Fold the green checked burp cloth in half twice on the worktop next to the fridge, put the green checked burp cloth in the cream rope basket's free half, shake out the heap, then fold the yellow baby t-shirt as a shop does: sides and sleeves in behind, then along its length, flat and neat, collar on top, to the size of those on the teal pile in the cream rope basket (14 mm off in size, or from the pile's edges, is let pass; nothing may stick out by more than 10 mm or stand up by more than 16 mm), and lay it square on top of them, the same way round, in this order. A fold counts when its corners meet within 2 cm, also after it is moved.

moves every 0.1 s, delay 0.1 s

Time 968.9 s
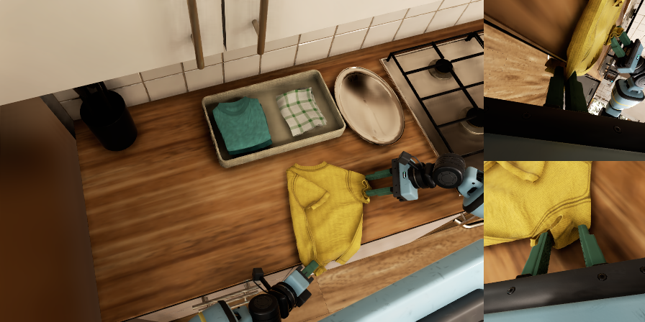C565 R591755346429570508512500599038e690720292 L549758291565548559535412533005e446717223

R507482497499501491500
R503478495498502489497e493479506
R497477494498503487500e487476509
R494479492498504486500e483476510
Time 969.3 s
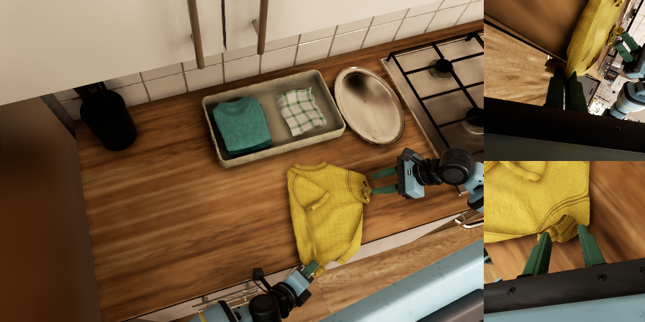C565 R593749345436576509514500599037e689714293 L550758291565548559535412533005e446717223

R491483491498504486500e478479512
R490488489497503486496e476482512
R487491487497502486500
R485492486497502486500
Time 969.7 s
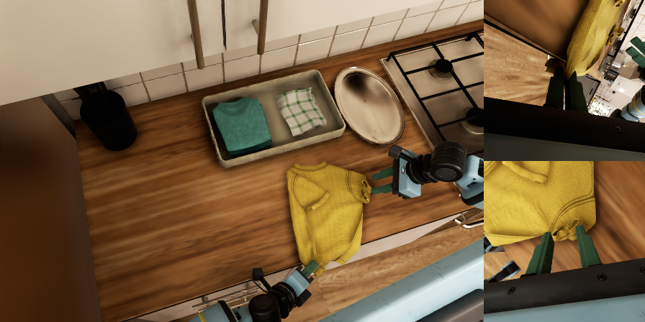C565 R590740341456589509520500598031e680705298 L549758291565548559535412533005e446717223

R483496486497502487500
R483497487497501489500
R487498489498501492500
R491500492499501494500
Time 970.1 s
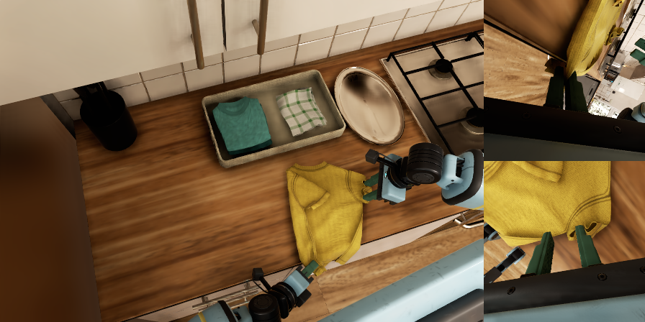C565 R583738335474596506523500597031e668698302 L549758291565548559535412533005e446717223

R495500496
R498500499
hold
hold
R497500500500496499500
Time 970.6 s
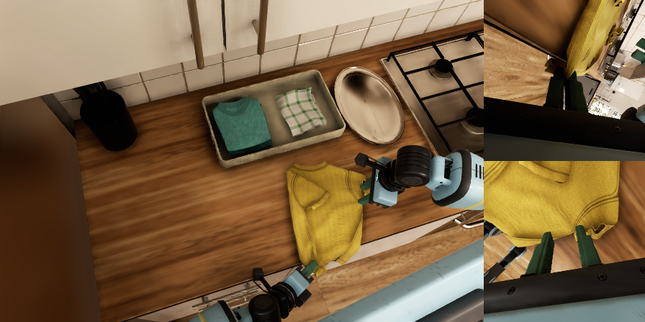C565 R580738332480598506524499597031e663697303 L549758291565548559535412533005e446717223

R494500499499492498500
R490501499499488498500
R488502500500485497500e483497503
R487502500500484497500
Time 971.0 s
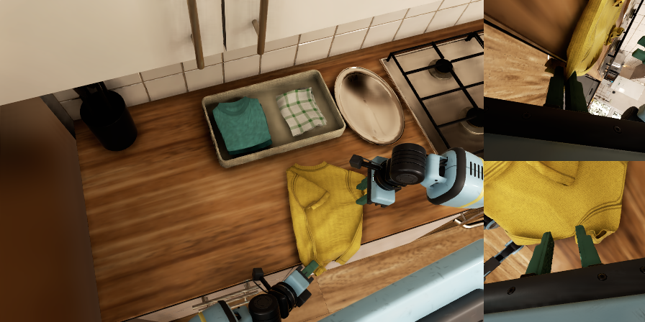C565 R578738332481598503513500599031e660697304 L549758291565548559535412533005e446717223

R487501500499484497497
R487503500499484497497
R487503500500484497500
R486504500500484497500
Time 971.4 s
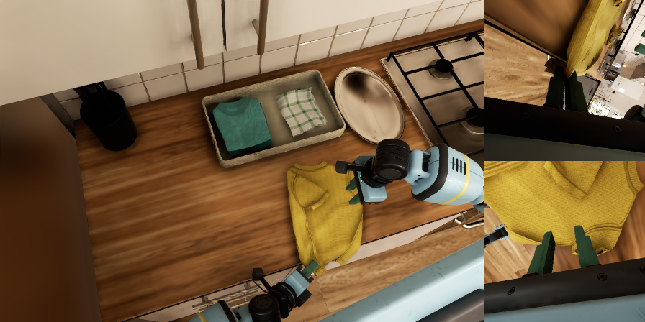C565 R572739332486599498488501599028e651697306 L549758291565548559535412533005e446717223

R486504500499484497500
R486505500499484496500
R485505501500484496500
R484507502501484497500e474499499
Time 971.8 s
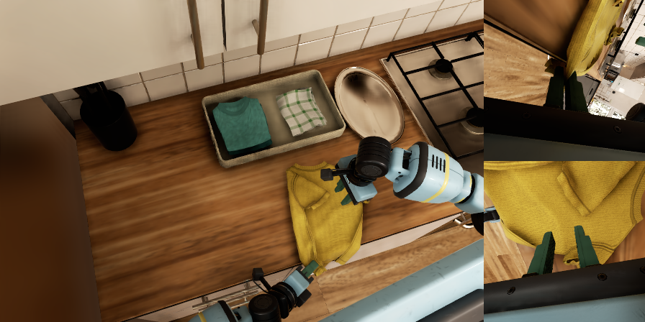C565 R566741332493600494464503593028e641698306 L549758291565548559535412533005e446717223

R483510502501484497500
R483513502502484496500
R484516502502485496500
R490518501501489497500
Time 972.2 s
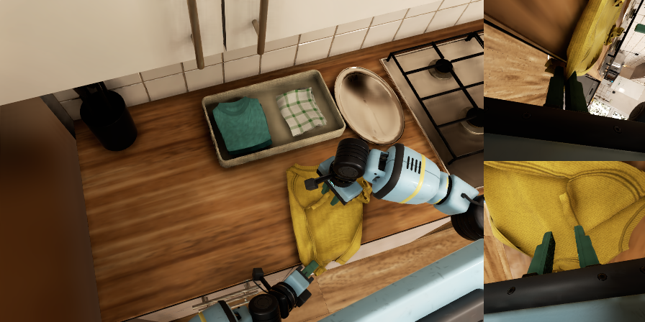C565 R559745333500600494442504582028e629699305 L549758291565548559535412533005e446717223

R496517501501494498500
R500514501501497500500
R501511500
R500506500500500500500
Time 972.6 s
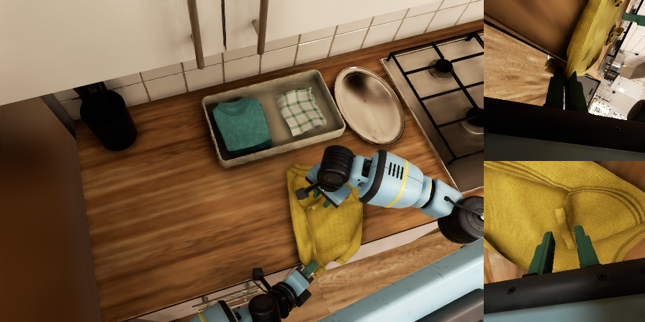C565 R556751333504600496433505574028e625702305 L549758291565548559535412533005e446717223

hold
hold
hold
R501504499
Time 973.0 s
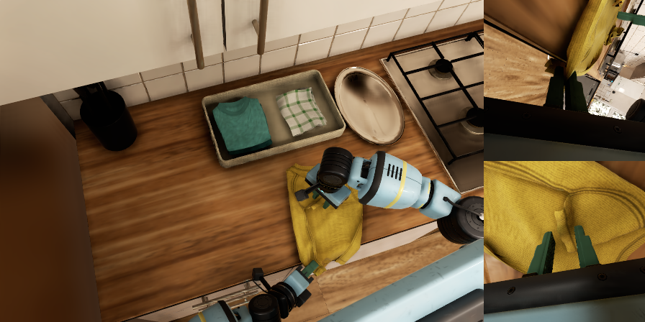C565 R556754333503600496433505574028e625703305 L549758291565548559535412533005e446717223

R501507499
R501509499500501500500
R501508499
hold
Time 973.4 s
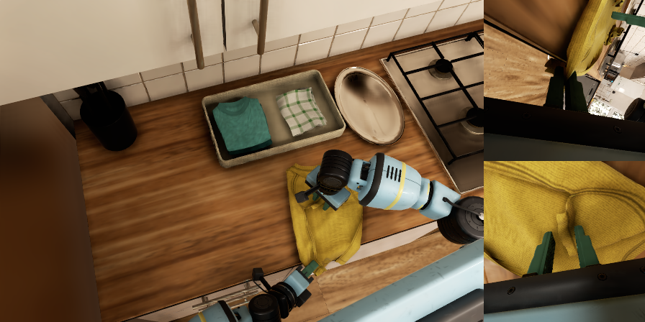C565 R556757333503600496434505575028e626704306 L549758291565548559535412533005e446717223

R500501500
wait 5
R500501500
hold
R500502500
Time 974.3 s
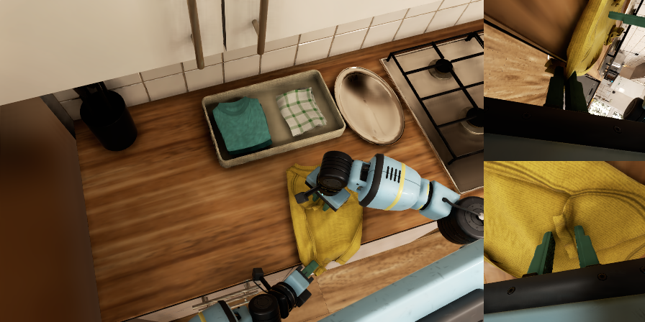C565 R556757333503600496434505575028e626705306 L549758291565548559535412533005e446717223

hold
R500501500500500500495
R499501501
R499501501500500500494
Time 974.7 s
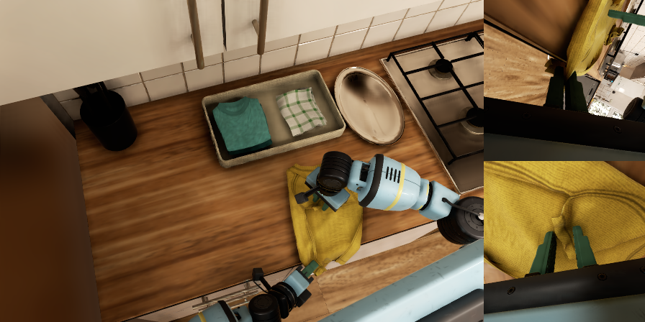C565 R556758333503600496434505575023e626705306 L549758291565548559535412533005e446717223

R499501502
R498501502500500500495
R498501502
R498501502500500500496
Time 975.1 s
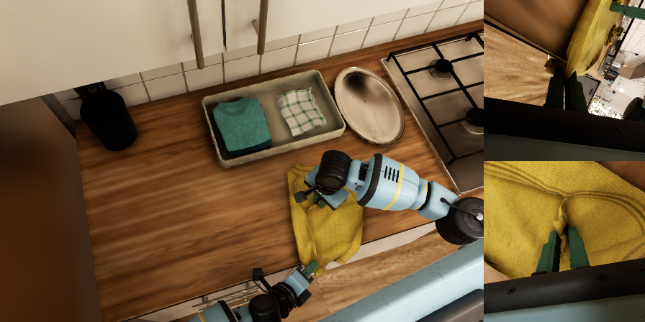C565 R555758334503600496434505575014e625706306 L549758291565548559535412533005e446717223

hold
R499501502500500500497
R498501502
R498501502500500500497
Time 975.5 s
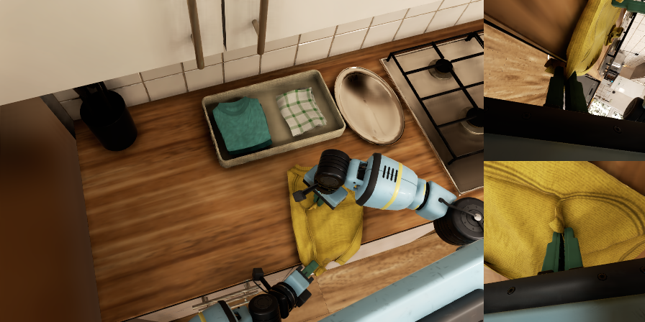C565 R555758335503600496434505575004e624706305 L549758291565548559535412533005e446717223

R498501502
hold
hold
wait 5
R500498501501498501500
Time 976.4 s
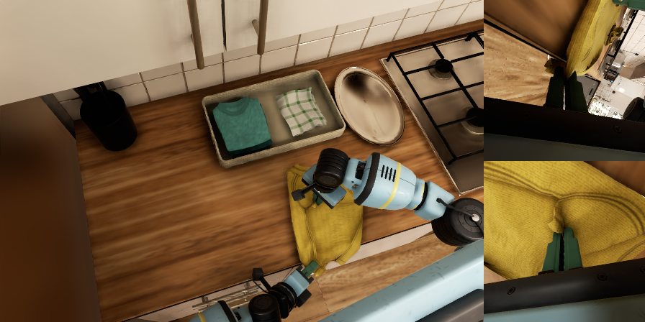C565 R554758335503600496434505575003e623706305 L549758291565548559535412533005e446717223

R500494501503496503500
R501491500505495504500
R503489500506494505500
R502489501506492506500
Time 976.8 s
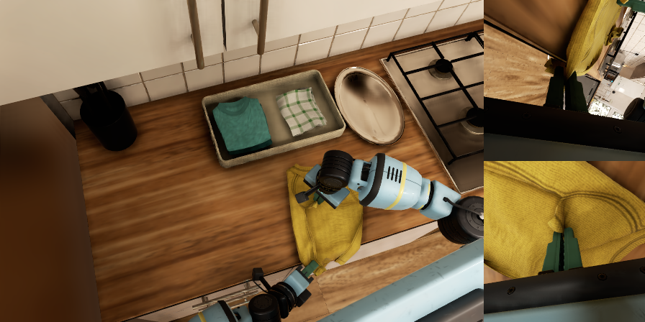C565 R554755335499600502429498570003e626705306 L549758291565548559535412533005e446717223

R502492502505490507500
R503494502504489507500
R504495502504490507500
R504495502505490507500
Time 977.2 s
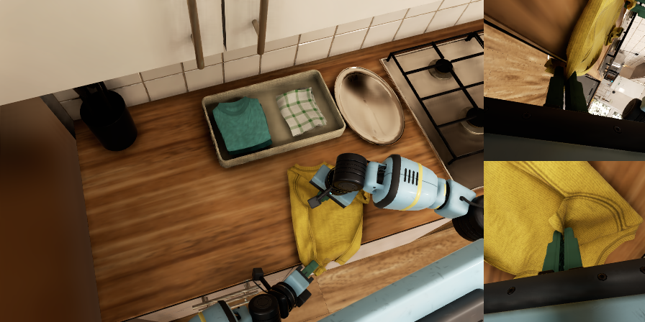C565 R556752336488599508420485558003e635704307 L549758291565548559535412533005e446717223

R504497502505490507500
R504499502504490507500
R503500501504490508500
R504502501504490508500
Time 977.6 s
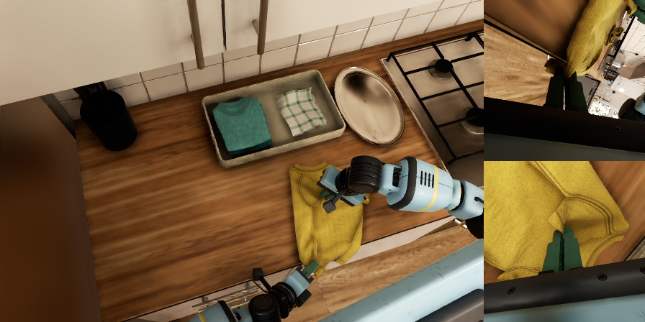C565 R557751337477597512415474546003e643706307 L549758291565548559535412533005e446717223

R504503501504490508500
R503504501503491509500e521506498
R503505500503493508500e519507498
R502507499503496507500
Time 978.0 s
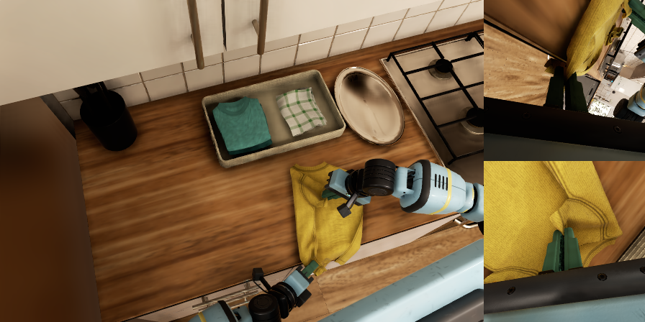C565 R559752337462592513414460531003e653709307 L549758291565548559535412533005e446717223

R501509498502497507500
R501506498502498506500
R501505498501499504500
R501503499501500502500
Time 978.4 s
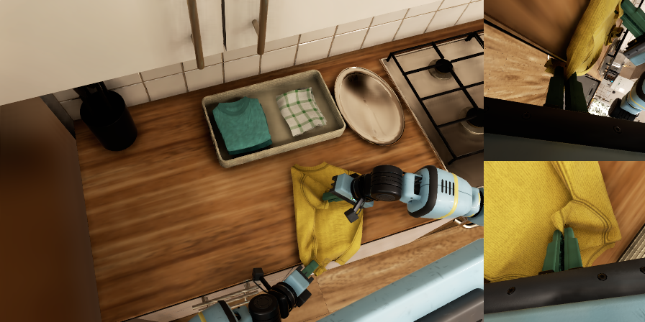C565 R560755336453587515417451526003e659713306 L549758291565548559535412533005e446717223

hold
hold
hold
R498498501499500499500
R497496501499500497500
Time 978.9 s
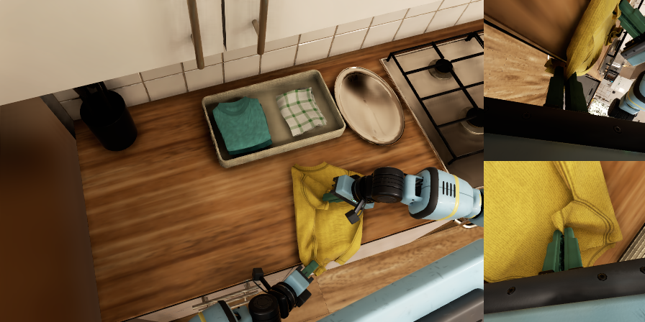C565 R560755336452587515417450525003e660714306 L549758291565548559535412533005e446717223

R496495501499499496500
R495494502498499495500
R494494503498499495500
R493494503499499496500
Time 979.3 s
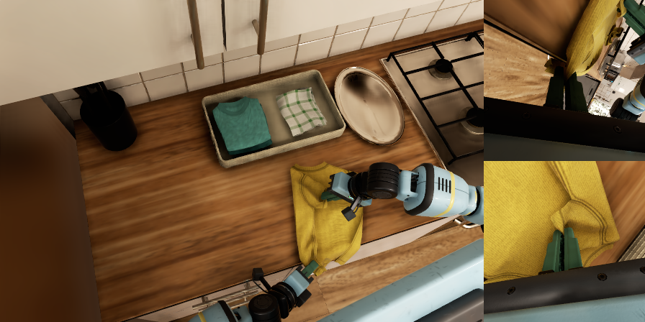C565 R558753337457590513414455526003e655712307 L549758291565548559535412533005e446717223

R492496503500499497500
R491496504500499499500
R492497505
R494498504501499502500
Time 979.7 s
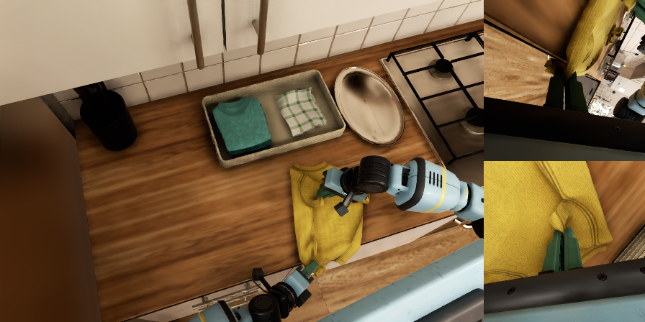C565 R555751338461591511412460525003e649710307 L549758291565548559535412533005e446717223

R498502501502499505500
R502506500502500507500
R503508499502500508500
R503508499502500508500
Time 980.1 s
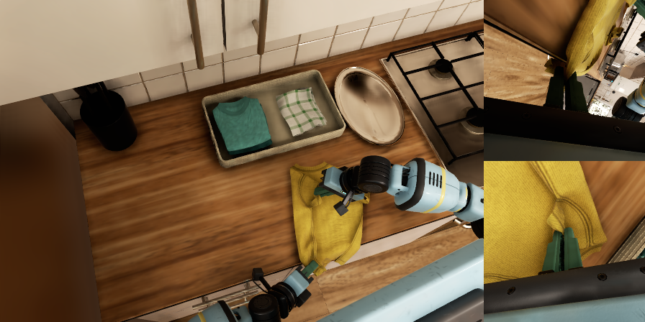C565 R554752339455589512415454524003e651712307 L549758291565548559535412533005e446717223

R503507498502500507500
R503506497501499505500
R502504498501500504500
R501503499
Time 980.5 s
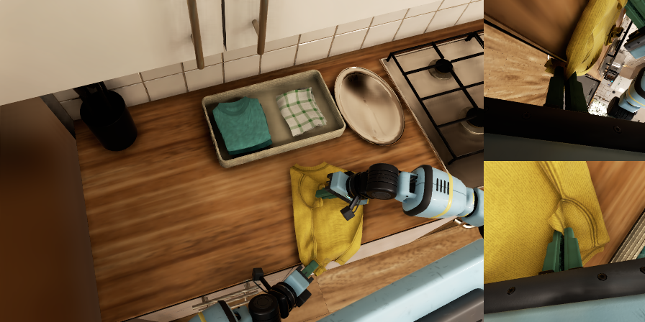C565 R555755338447583514420445522003e657717306 L549758291565548559535412533005e446717223

R501502500500500501500
hold
hold
hold
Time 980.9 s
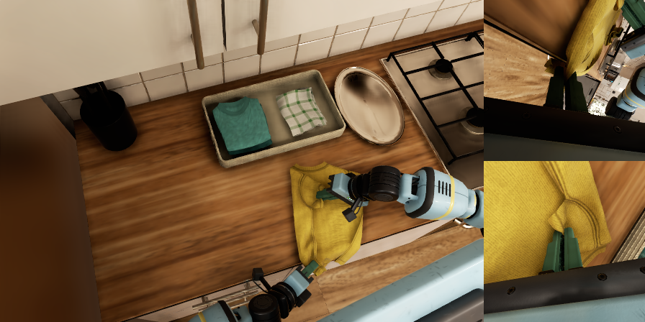C565 R555756338445582515421443522003e659718306 L549758291565548559535412533005e446717223

hold
R498497500500500498500
R497493499499501495500
R495489499498501492500e483482503
R493488499497501490500
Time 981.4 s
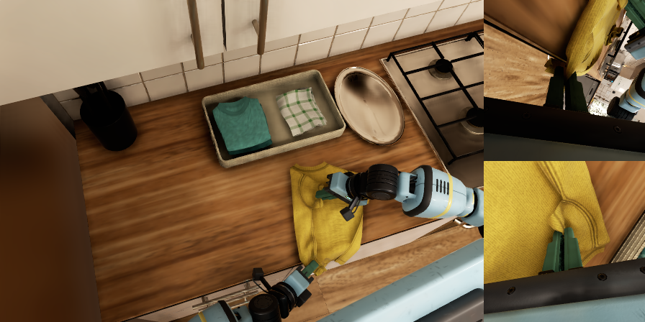C565 R555754338449585514418447524003e657716306 L549758291565548559535412533005e446717223

R492487499497502489500
R492488499497502489500
R490487498497501490500
R488487497497501491500
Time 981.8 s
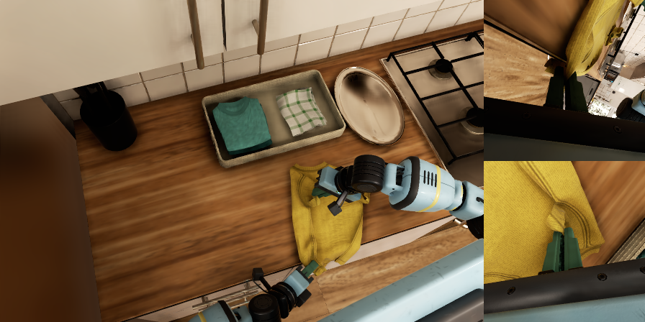C565 R551748337464593511412462528003e645708307 L549758291565548559535412533005e446717223

R487487498498501491500
R486488498498501491500
R487489497497502491500
R489491496497502492500
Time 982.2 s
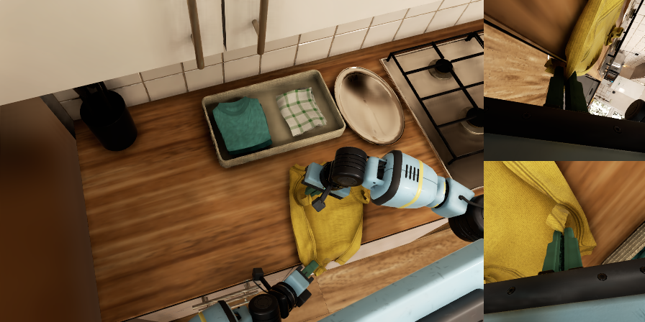C565 R545743336477597508408476530003e632702306 L549758291565548559535412533005e446717223

R494495498499501495500
R500499500
R508504501501499502500
R513508501502499506500
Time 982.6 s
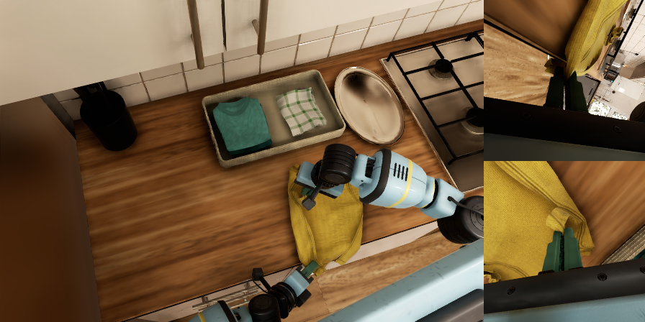C565 R543742335483598507407482532003e624699304 L549758291565548559535412533005e446717223

R515510501502499508500
R514510500502499508500
R512511500502499509500e532509503
R511511501503499510500
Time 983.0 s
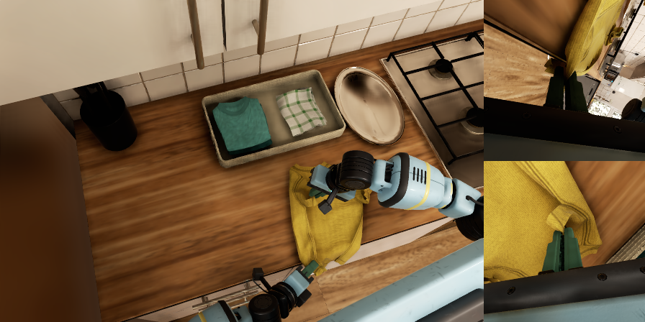C565 R550746336472595510409470530003e637704307 L549758291565548559535412533005e446717223

R510511501503499511500
R509511501503499512500
R508512501504499511500
R508511500504500511500
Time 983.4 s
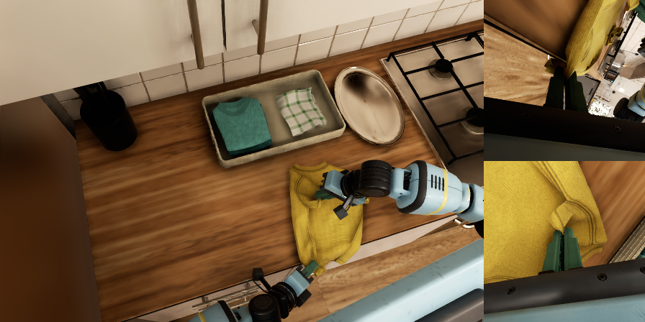C565 R553750336458590513415456527003e651710307 L549758291565548559535412533005e446717223

R507511500503500510500
R505510500503500509500
R504507500502500507500
R503505500501500505500
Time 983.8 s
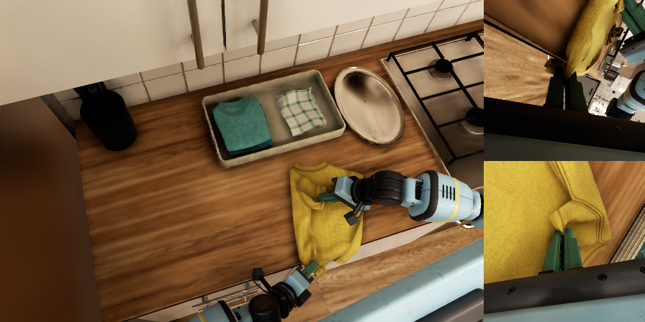C565 R557755336444581518423441524003e661716305 L549758291565548559535412533005e446717223

hold
hold
hold
hold
R499499500501499500510
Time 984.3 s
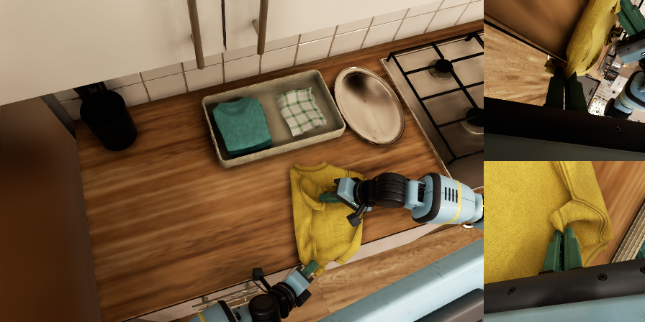C565 R557756336441579518425439524003e664718305 L549758291565548559535412533005e446717223

R498498501501499500515
R497497501
R498498501
R502498500
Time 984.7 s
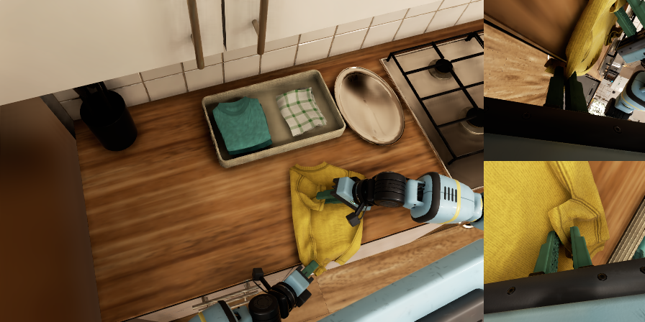C565 R556755337441579518425438522018e663718305 L549758291565548559535412533005e446717223

R506499498
R510500497
R511500497
R511500497
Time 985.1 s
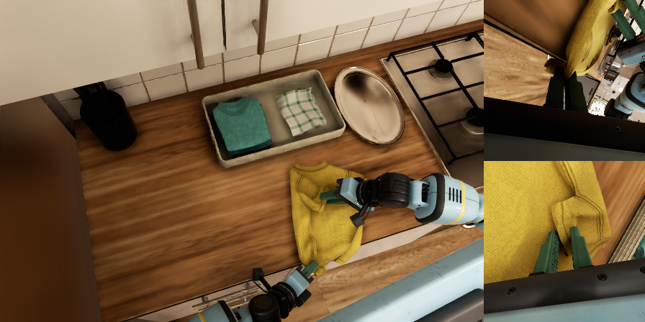C565 R559755336441579519425438522018e665718304 L549758291565548559535412533005e446717223

R511498496
R511495496
R510493497
R506495498
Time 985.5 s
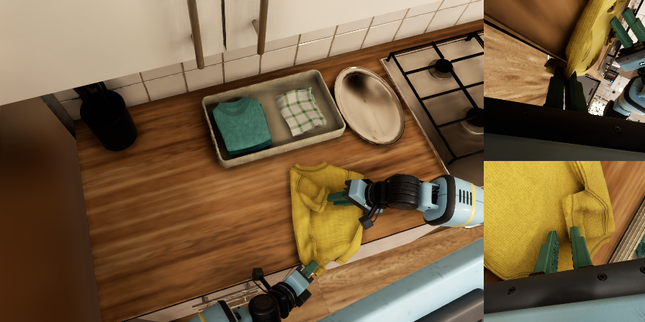C565 R564753334441579519425438522018e670717303 L549758291565548559535412533005e446717223

hold
R500500500
hold
R500500500500500500497
R503498500499501499500
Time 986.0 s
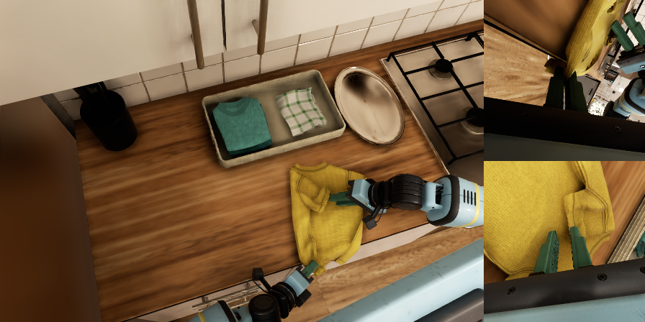C565 R565752334441579518425438522018e672717302 L549758291565548559535412533005e446717223

R506495500499501498500
R508492500499501496500
R510490500498502495500
R510491500498502496500e503488499
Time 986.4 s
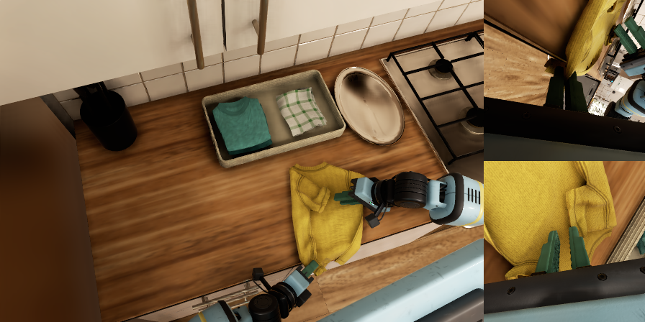C565 R568750334445582518422442525015e672715302 L549758291565548559535412533005e446717223

R509492500498501497497
R507494499499501497500
R505496500499501498500
hold
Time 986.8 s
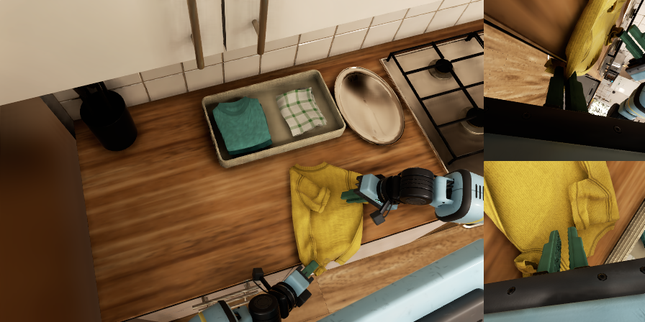C565 R572747334449584518420446528012e673711302 L549758291565548559535412533005e446717223

R501500500500500499500
hold
R500500500
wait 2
R497499501500500499503
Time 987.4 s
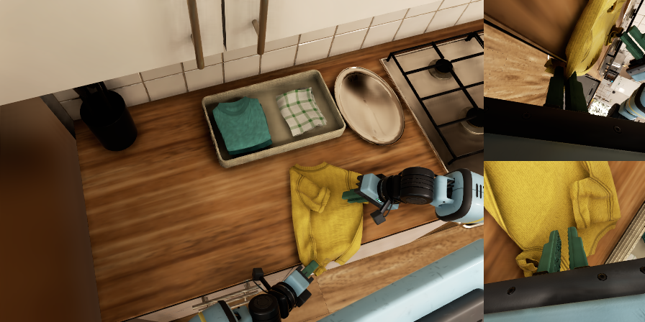C565 R572746334450585517420447528012e673711302 L549758291565548559535412533005e446717223

R493498503499500498500
R489498505499499497494
R487498506499499496493
R486498505499499496500
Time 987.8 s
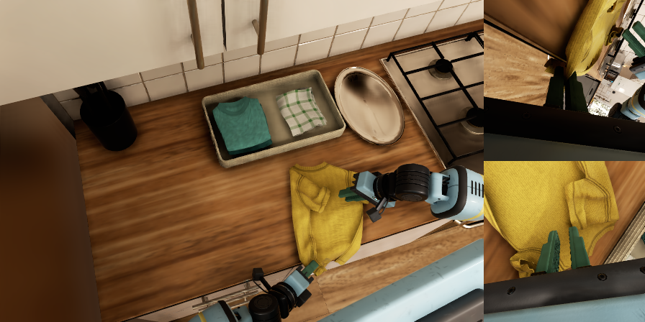C565 R569746335452586516418450528009e669710303 L549758291565548559535412533005e446717223

R486499505498499496500
R487500505498499496500
R487500506499499496497
R487500506499500496500
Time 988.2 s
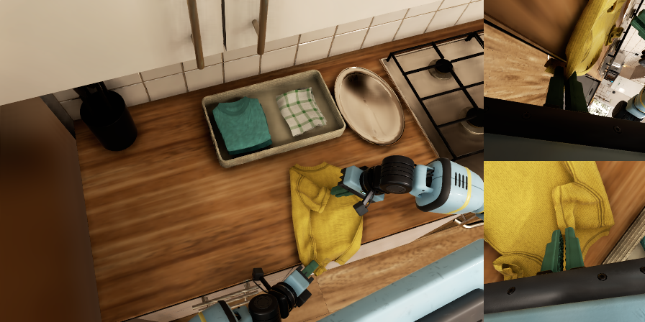C565 R563745337458590513415456528005e659708306 L549758291565548559535412533005e446717223

R487500505499500496500
R486500505499499497500
R486501506500499498500
R485503506500500499500
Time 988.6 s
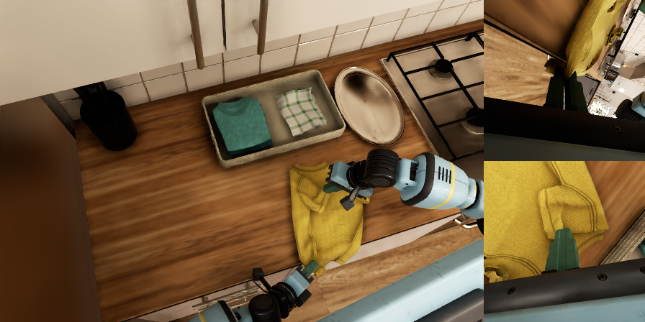C565 R557746340463592511412461528000e650707307 L549758291565548559535412533005e446717223

R484505506
R485507506
R487508505
R492510503
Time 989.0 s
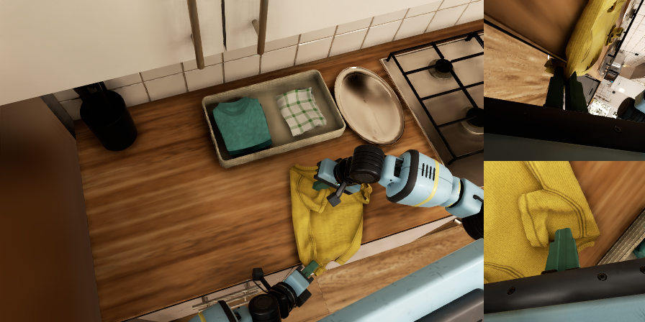C565 R551748342464593511412462528000e642708307 L549758291565548559535412533005e446717223

R497512501e498502500
R501514500
R503513500
R508510498
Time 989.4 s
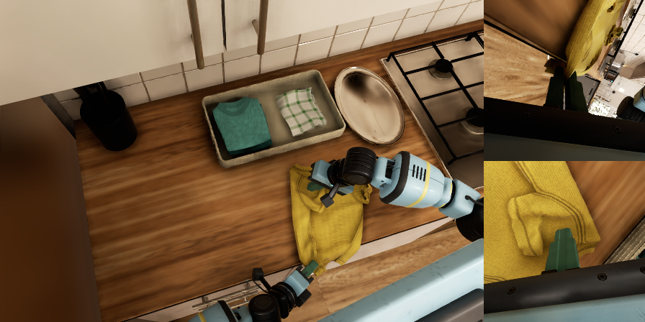C565 R549752343464592511412462528000e640709307 L549758291565548559535412533005e446717223

R513504497
R516501496
R516501496
R516501496
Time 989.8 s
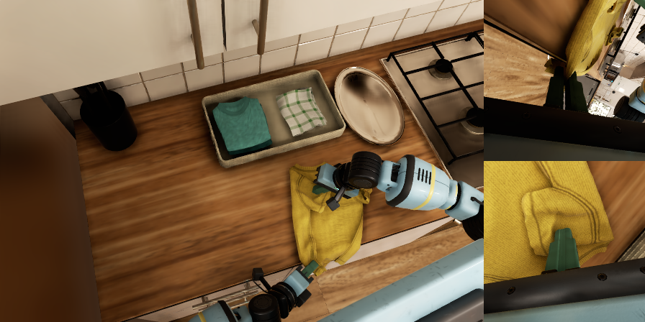C565 R554755342464592511412462528000e645711307 L549758291565548559535412533005e446717223

R515501496
R515501496
R515501496
R516500496
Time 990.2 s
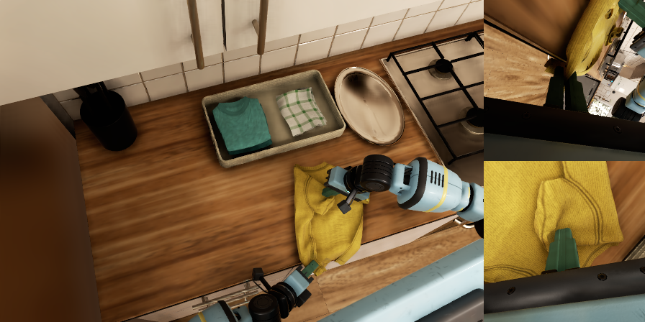C565 R560756340464592511412462528000e653712307 L549758291565548559535412533005e446717223

R516500497
R514499497
R512498497e513496497
R511495497
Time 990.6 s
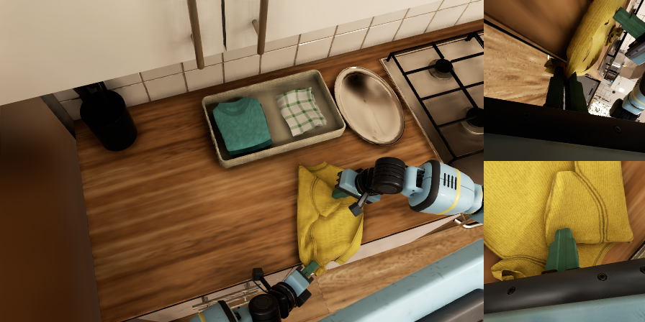C565 R567756339464592511412462528000e660712306 L549758291565548559535412533005e446717223

R510491498
R508489498
R506488499
R503489499
